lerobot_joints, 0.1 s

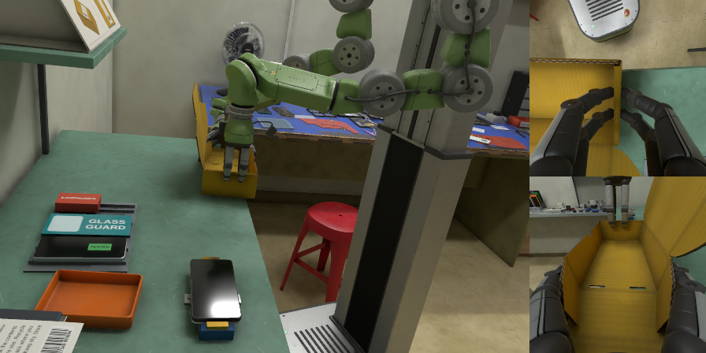R joints 50 -14 66 9 111 -141 14, 378 -248 869, 26 92 -30, 96 -27 0, 126, tips 18 -77 145, 18 76 146, -18 75 145, -18 -76 145. L joints -33 -16 80 31 39 -117 -38, 442 -38 900, 0 0 -100, 34 94 0, 5, tips 19 10 147, 18 -12 146, -18 -11 147, -18 10 147. Torso joints 776. Base. Camera 869 925 1336, -44 -82 -38, -90 42 13
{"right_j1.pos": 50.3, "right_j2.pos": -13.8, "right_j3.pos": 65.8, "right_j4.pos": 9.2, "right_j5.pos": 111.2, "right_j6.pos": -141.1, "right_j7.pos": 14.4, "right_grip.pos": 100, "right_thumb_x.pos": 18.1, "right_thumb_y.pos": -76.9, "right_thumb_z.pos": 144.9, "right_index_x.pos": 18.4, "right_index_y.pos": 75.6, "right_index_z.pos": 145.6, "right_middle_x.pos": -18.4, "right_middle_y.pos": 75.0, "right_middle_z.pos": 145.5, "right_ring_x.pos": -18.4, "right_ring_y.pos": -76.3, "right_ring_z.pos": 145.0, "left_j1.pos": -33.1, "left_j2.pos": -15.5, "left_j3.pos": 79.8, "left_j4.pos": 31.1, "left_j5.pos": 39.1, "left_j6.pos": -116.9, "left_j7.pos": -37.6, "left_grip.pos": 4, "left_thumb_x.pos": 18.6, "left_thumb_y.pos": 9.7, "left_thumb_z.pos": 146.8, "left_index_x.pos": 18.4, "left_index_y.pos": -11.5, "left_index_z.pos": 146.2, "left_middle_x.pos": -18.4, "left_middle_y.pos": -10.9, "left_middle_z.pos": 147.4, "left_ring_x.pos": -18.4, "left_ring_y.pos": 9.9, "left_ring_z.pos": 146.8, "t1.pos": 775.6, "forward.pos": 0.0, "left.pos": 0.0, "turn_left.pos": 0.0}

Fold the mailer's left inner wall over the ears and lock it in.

{"right_j1.pos": 50.2, "right_j2.pos": -13.9, "right_j3.pos": 65.8, "right_j4.pos": 9.3, "right_j5.pos": 111.2, "right_j6.pos": -141.1, "right_j7.pos": 14.3, "right_grip.pos": 100, "right_thumb_x.pos": 18.1, "right_thumb_y.pos": -76.1, "right_thumb_z.pos": 145.3, "right_index_x.pos": 18.4, "right_index_y.pos": 74.1, "right_index_z.pos": 146.3, "right_middle_x.pos": -18.4, "right_middle_y.pos": 75.9, "right_middle_z.pos": 145.5, "right_ring_x.pos": -18.4, "right_ring_y.pos": -76.4, "right_ring_z.pos": 144.9, "left_j1.pos": -33.1, "left_j2.pos": -15.4, "left_j3.pos": 79.5, "left_j4.pos": 31.0, "left_j5.pos": 39.0, "left_j6.pos": -116.6, "left_j7.pos": -37.6, "left_grip.pos": 6, "left_thumb_x.pos": 18.6, "left_thumb_y.pos": 11.7, "left_thumb_z.pos": 146.8, "left_index_x.pos": 18.4, "left_index_y.pos": -12.2, "left_index_z.pos": 146.1, "left_middle_x.pos": -18.4, "left_middle_y.pos": -11.7, "left_middle_z.pos": 147.3, "left_ring_x.pos": -18.4, "left_ring_y.pos": 11.9, "left_ring_z.pos": 146.8, "t1.pos": 775.4, "forward.pos": 0.0, "left.pos": -0.1, "turn_left.pos": 0.0}
